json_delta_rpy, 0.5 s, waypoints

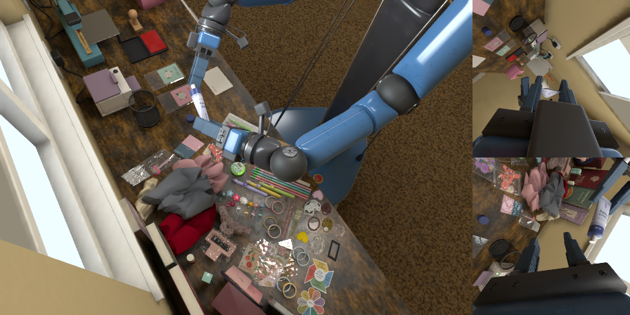R 549 -100 1003, 63 46 -62, 21 67 71, 47. L 595 40 1031, 39 -88 -26, 64 6 77, 34. Camera 770 406 1708, -26 -34 -90, -85 52 5

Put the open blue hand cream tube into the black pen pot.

{"right": {"position": {"x": 3.8, "y": 26.3, "z": 56.8}, "rotation": {"roll": 27.4, "pitch": 5.7, "yaw": -14.1}}, "left": {"position": {"x": 0.1, "y": -0.2, "z": 0.0}, "grip": 0.28}}
